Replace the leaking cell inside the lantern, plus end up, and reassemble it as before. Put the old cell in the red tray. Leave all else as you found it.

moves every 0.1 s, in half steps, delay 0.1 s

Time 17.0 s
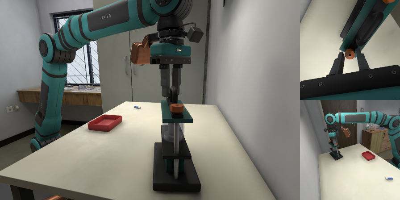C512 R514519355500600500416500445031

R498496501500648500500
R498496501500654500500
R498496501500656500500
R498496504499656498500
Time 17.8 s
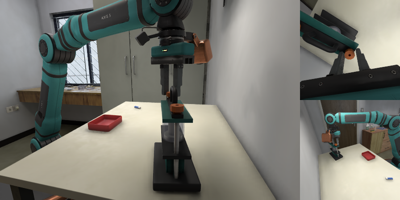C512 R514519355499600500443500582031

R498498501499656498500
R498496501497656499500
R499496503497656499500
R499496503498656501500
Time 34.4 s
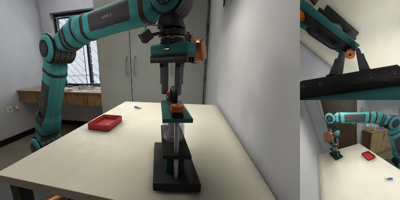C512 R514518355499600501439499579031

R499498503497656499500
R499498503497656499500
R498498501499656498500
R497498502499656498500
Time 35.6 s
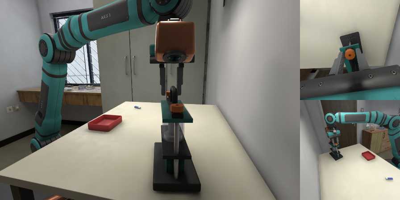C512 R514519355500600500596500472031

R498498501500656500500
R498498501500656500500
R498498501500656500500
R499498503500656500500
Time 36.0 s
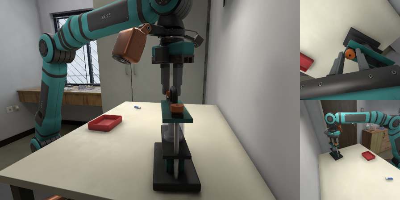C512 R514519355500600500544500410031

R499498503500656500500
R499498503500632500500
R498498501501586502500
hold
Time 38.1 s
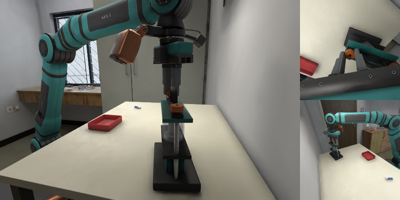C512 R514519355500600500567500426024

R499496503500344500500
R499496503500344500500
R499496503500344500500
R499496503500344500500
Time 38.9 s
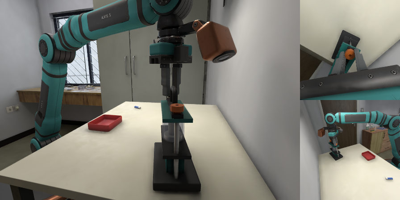C512 R514519355500600500567500574024

R499496503500344500500
R499496503500344500500
R499496503500344500500
R499496503503344501500
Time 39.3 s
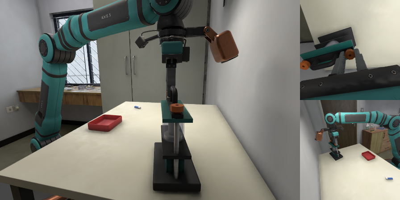C512 R514519355500600500489500599024

R499496503503344501500
R499496503503344501500
R499496503501344502500
R499496503501344502500
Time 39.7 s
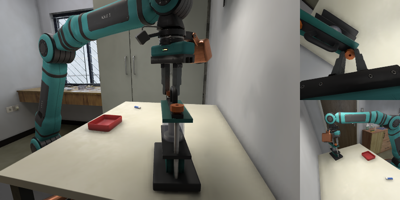C512 R514519355500600500419500559024

R499494503501344502500
R499494503501344502500
R499494503500344500500
R499494503500344500500
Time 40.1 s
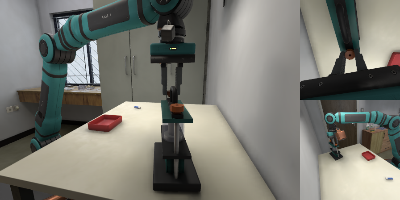C512 R514518355500600500401500490024

R499494503500368500500
R499494503500414500500
hold
R498496501500484500500
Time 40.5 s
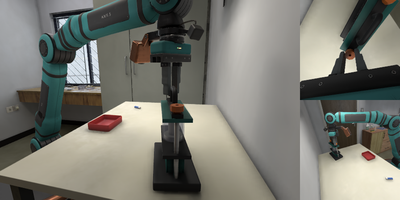C512 R514518355500600500429500430024

hold
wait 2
R498498504
R498488504
R498470504
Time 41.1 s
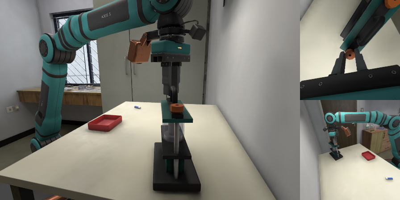C512 R514518355500600500430500428024

R493456509500512500500
R484450516500532500500
R469464530500554500500
R452486545500570500500
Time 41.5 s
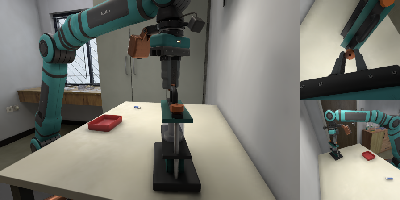C512 R513512356500600500424500434024

R441514553500580500500
R435538559500588500500
R435554559500592500500
R438564557500594500500
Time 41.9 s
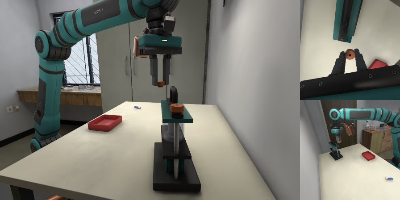C512 R505514364500600500404500472024

R442570555500594500500
R444574554500594500500
R446578550500594500500
R448580549500594500500
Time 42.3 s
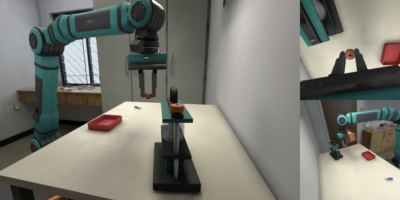C512 R496526372499600500402499522024

R452584545500594500500
R454586541499594498500
R459590536499594498500
R464594533499594498500
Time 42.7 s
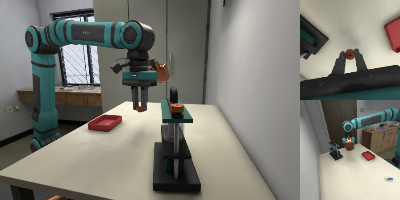C512 R489539379499600500425499567024

R471592526500588500500
R481582518500574500500
R487568513500554500500
R492554507
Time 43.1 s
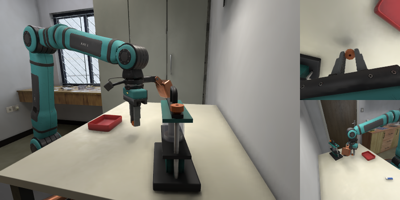C512 R485553383499600500462500593024

R495538503
hold
R498508501
hold
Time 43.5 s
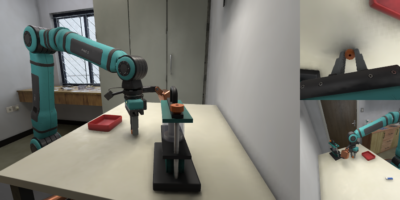C512 R484560383499600500471500596024

hold
hold
R498496501500500500513
hold
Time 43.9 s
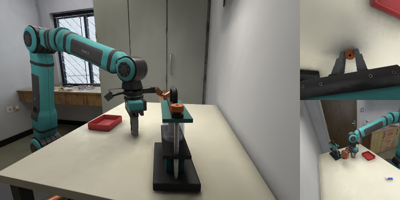C512 R484560383499600500471500596036

hold
hold
R498488501499502498500
R500472500499504498500
R502446499499518498500
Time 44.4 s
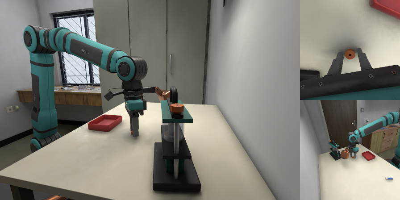C512 R484559383499600500472500596037

R501422495500544500500
R504404491500568500500
R505396485500582500500
R508394479500588500500
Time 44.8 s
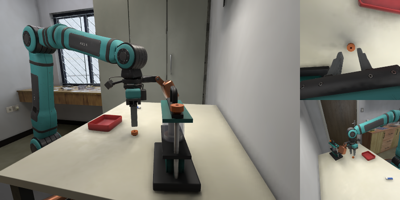C512 R485546382500600500500500600037

R512396472500590500500
R516398465500592500500
R520402456498592501500
R525408448498592501500
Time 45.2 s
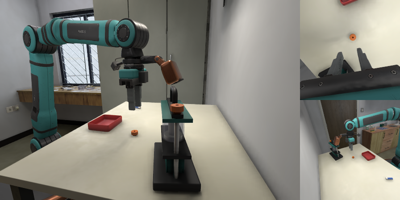C512 R487530377500600500547500588037

R527414440498590501500
R530422433500590500500
R532428428500592500500
R536434423500592500500
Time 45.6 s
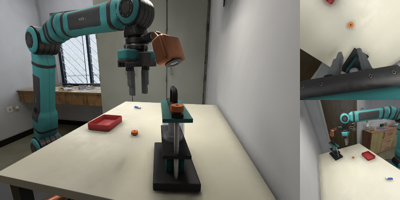C512 R492518367500600500583500556037

R537442418498592501500
R540450414498590501500
R542458410498590501500
R544464409500590500494
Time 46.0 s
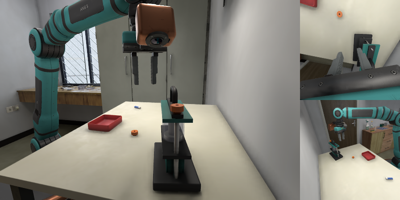C512 R497510355500600500599500516037

R544470405500592500500
R544476405500592500500
R544482405498592501500
R544492405498592501500
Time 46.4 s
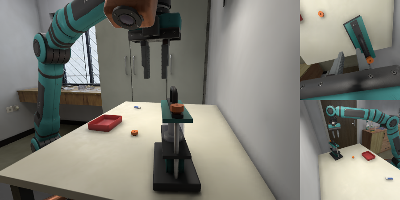C512 R505505339500600500592500461031

R545500404498590501500
R541510416500582500500
R532518432500570500500
R522518455500550500500
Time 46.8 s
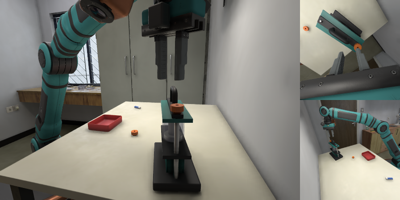C512 R511507324500600500566500425031

R510512478
R504504491
R501502497500504500500
hold
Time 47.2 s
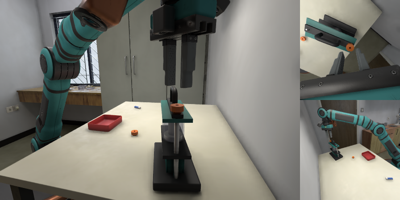C512 R513508321500600500556501417031

R499498503
hold
R498504504
R498518504
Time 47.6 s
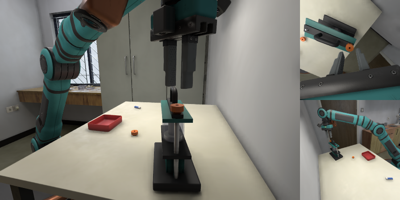C512 R513509321500600500556501417031

R498534504
R498546504
R498550504
R498546504
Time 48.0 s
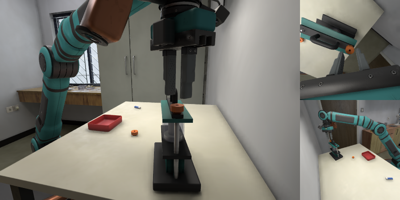C512 R513514321500600501556501417031

R498534504497502499500
hold
hold
R499500503500500500500
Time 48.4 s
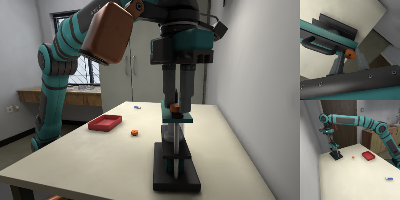C512 R513520321500600500555500416031

hold
hold
R499498503
R499498503500500500485
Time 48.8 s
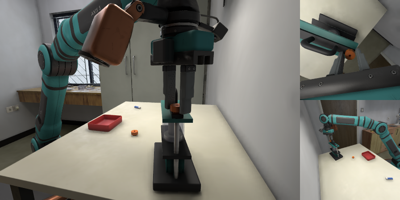C512 R513520321500600500555500417031

hold
hold
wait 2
R499502503500496500500
R499502503500488500500
